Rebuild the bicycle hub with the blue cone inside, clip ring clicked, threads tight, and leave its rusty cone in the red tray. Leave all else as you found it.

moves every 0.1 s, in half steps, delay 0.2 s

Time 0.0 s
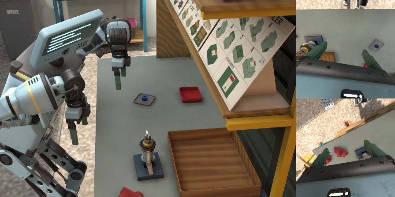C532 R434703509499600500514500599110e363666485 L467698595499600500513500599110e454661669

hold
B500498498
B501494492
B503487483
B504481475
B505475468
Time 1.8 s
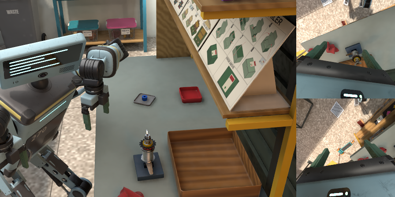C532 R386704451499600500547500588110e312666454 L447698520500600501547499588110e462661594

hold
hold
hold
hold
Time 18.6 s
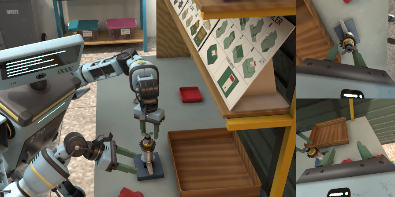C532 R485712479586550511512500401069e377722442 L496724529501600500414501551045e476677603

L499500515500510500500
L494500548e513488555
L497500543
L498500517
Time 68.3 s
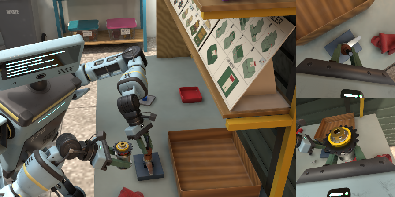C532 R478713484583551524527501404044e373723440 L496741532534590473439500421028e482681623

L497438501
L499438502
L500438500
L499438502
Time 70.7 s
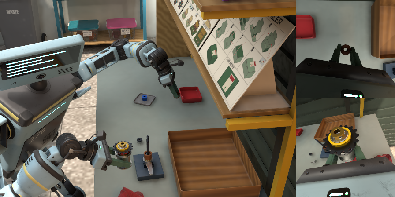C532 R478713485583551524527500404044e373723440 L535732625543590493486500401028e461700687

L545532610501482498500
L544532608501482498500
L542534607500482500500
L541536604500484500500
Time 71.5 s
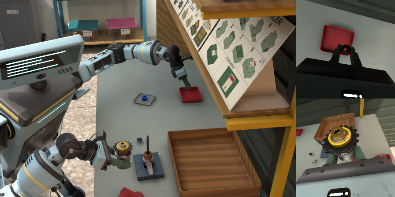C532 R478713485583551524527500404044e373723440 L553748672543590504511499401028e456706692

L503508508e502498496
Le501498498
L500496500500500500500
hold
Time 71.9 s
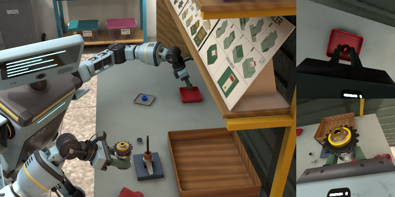C532 R478713485583551524527501404044e373723440 L555750675543590505512500401028e456706692

hold
hold
L501510498
L501522498
L498538499
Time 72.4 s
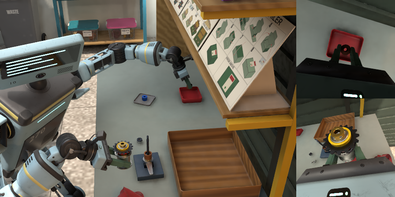C532 R478713485583551524527500404044e373723440 L555751674543590505512500401028e456706692

L497546501
L499544502
L500536500
L500524500
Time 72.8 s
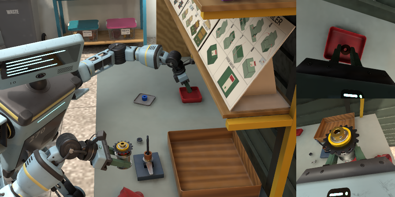C532 R478713485583551524527500404044e373723440 L555759674543590505512500401028e456707692

L500516500
hold
hold
hold
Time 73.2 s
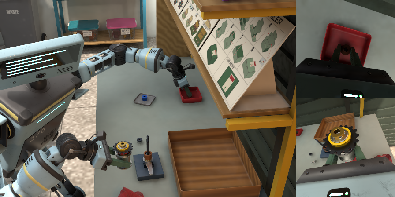C532 R478713485583551524527500404044e373723440 L555764674543590505512500401028e457708692

L497502501500500500518
L497500501
hold
L500498500
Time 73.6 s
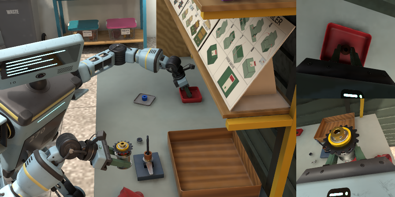C532 R478713485583551524527500404044e373723440 L554764674543590505512500401042e456708692

hold
hold
L500484500
L497468501
L485448499500504500500
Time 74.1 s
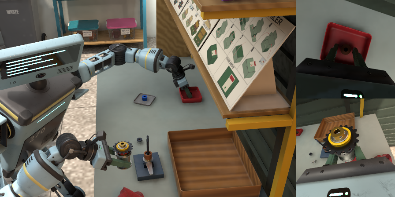C532 R478713485583551524527500404044e373723440 L555763674543590505512500401046e456708692

L468438498499510502500
L435440491500522504500
L402452486500534504500
L383466486501540503500
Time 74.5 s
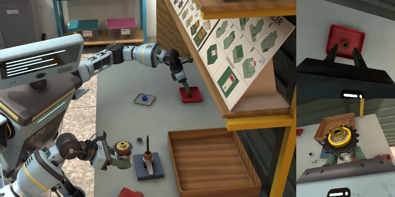C532 R478713485583551524527501404044e373723440 L547751673542591502504500400046e451708696

L376476485499542502500e413538542
L375488482498544504500e409546536
L375496482499546502500e412546526
L375504482498544499500e405544521
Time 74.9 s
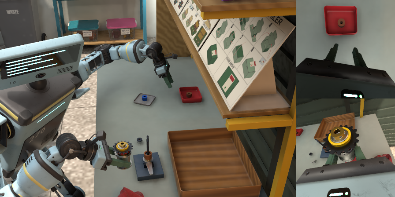C532 R478713485583551524527500404044e373723440 L522745670540591489474500404046e432716706

L378512481498542499500e404544514
L394524485498536499500e412542507
L420528486496530498500e427536500
L451532492498518499500
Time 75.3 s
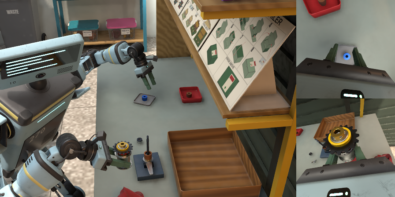C532 R478713485583550524527500404044e373723440 L497747666537590477446501416046e412726709

L478526496498508499500
L491516500499504502500
hold
L500500500
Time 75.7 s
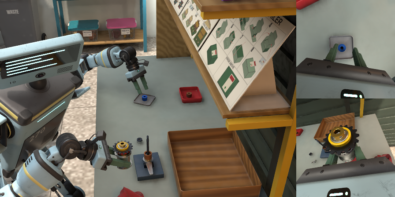C532 R478713485583551524527500404044e373723440 L490752665535590473439500421046e404729709

hold
hold
hold
L505516504
L510532507
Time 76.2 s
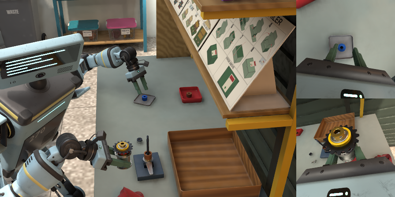C532 R478713485583551524527500404044e373723440 L490752665534590473439500421046e404729709

L511546510e494506499
L507550508e490514497
L503538504
L502522501
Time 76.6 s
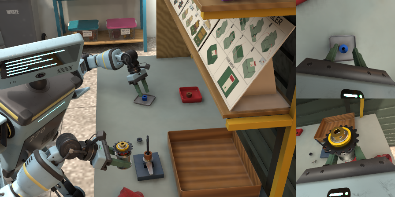C532 R478713485583551524527501404044e373723440 L492761667534590473439500421046e403730708

L500512500
hold
hold
L499500502501500498476
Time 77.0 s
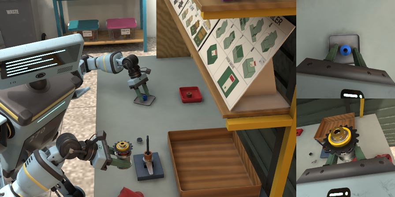C532 R478713485583551524527500404044e373723440 L493764667534590473439500421046e403730708

hold
L498500499500500500500
hold
hold
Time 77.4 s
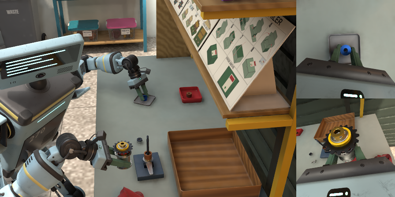C532 R478713485583551524527500404044e373723440 L492764667535590473439500421030e402731708

hold
L499484502500500500490
L499468497
L500450471500508500500e528490502
L501440443500516500500e548486501
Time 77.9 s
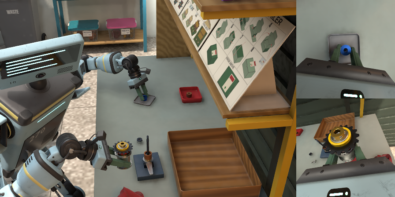C532 R478713485583551524527500404044e373723440 L492761667535590473439500421030e403730709

L501438414500524500500e564476502
L503442397500528500500e579468498
L502446390500530500500e588464492
L501450387500532500500e591458486
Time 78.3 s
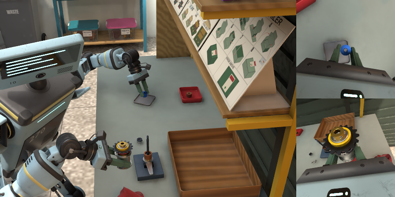C532 R478713485583551524527500404044e373723440 L493750653531590469429500430030e416725709

L500454385500532500500e595452479
L500456385498532499500e594448470
L502458385498532499500
L502458385500532500500
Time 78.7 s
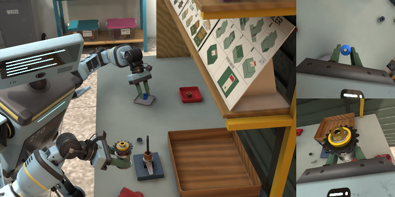C532 R478713485583551524527500404044e373723440 L493740628523590463415501448030e437714704

L500460385500532500500
L500462385498532499500
L500464385498532499500e577438424
L502464385500532500500e572438415
